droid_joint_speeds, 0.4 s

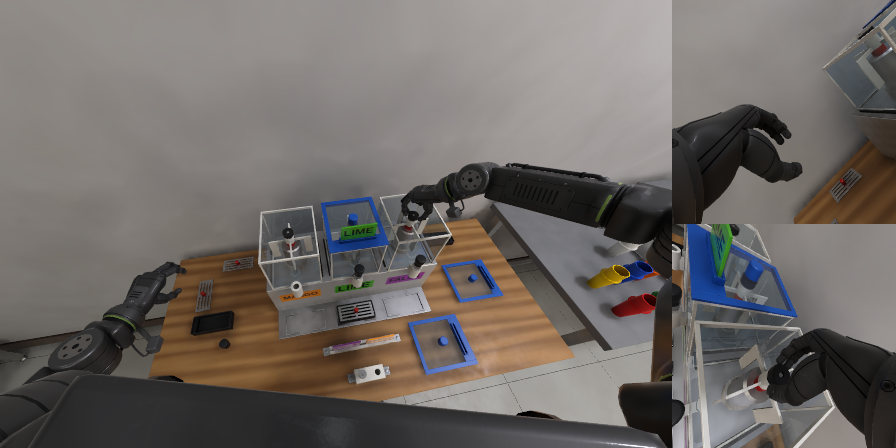R joints 91 47 -113 87 109 -34 -28, 569 -182 350, 0 -1 -100, 56 83 -1, 29, tips 13 19 104, 19 60 105, 5 61 105, -8 34 54, -18 33 49. L joints -62 40 30 124 140 3 -92, 334 415 316, 56 0 -83, -83 1 -56, 34, tips 13 -16 105, 20 -62 105, 5 -63 105, -8 -34 55, -18 -33 50. Torso joints 912. Base. Head 5 52. Camera 127 7 849, 62 5 -79, 8 -100 0

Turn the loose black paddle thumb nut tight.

[-0.26, -0.35, 0.44, -0.76, 0.43, -1.08, -1.62, 0.88, 0.002, 0.026, -0.009, -0.002, -0.015, -0.004, -0.001, -0.010, -0.005, 0.000, 0.000, -0.006, 0.000, 0.000, -0.003, 0.00, -0.01, 0.00, 0.01, 0.00, 0.00, 0.00, 0.57, 0.000, 0.000, 0.000, 0.000, 0.000, 0.000, 0.000, 0.000, 0.000, 0.000, 0.000, 0.000, 0.000, 0.000, 0.000, 0.000, 0.000, 0.000, 0.000, 0.00, 0.00]
